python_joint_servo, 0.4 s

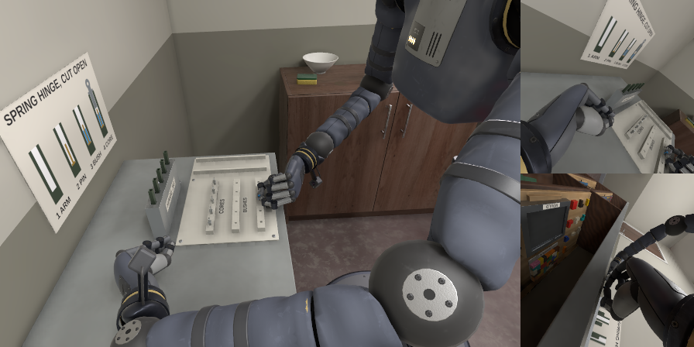R joints -10 28 -42 108 -14 1 -57, 421 -26 24, 97 14 -18, -15 99 0, 0, tips 17 38 106, 19 52 107, 6 45 65, -10 42 57, -22 41 52. L joints 44 30 -51 46 135 -63 -26, 592 139 68, -37 -86 -34, -92 40 0, 0, tips 14 -39 123, 21 -48 125, 4 -49 125, -12 -51 122, -28 -53 110. Torso joints 788. Base. Camera 436 547 499, -4 -81 -58, -100 7 -3
right.servo_j([-0.177, 0.494, -0.729, 1.885, -0.243, 0.013, -0.988])
right.gripper.move(0.000)
right.move_thumb(0.017, 0.038, 0.106)
right.move_index(0.019, 0.052, 0.107)
right.move_middle(0.006, 0.045, 0.065)
right.move_ring(-0.010, 0.042, 0.057)
right.move_little(-0.022, 0.041, 0.052)
left.servo_j([0.764, 0.528, -0.888, 0.804, 2.361, -1.104, -0.450])
left.gripper.move(0.000)
left.move_thumb(0.014, -0.039, 0.123)
left.move_index(0.021, -0.048, 0.125)
left.move_middle(0.004, -0.049, 0.125)
left.move_ring(-0.012, -0.051, 0.122)
left.move_little(-0.028, -0.053, 0.110)
torso.move(0.788)
base.move(0.000, 0.000, 0.000)

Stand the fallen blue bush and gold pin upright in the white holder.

right.servo_j([-0.181, 0.491, -0.727, 1.880, -0.245, 0.018, -0.990])
right.move_thumb(0.018, 0.040, 0.105)
right.move_index(0.020, 0.049, 0.105)
right.move_ring(-0.010, 0.041, 0.058)
right.move_little(-0.021, 0.040, 0.053)
left.move_thumb(0.014, -0.042, 0.123)
left.move_index(0.022, -0.050, 0.125)
left.move_middle(0.004, -0.049, 0.124)
left.move_little(-0.027, -0.054, 0.110)
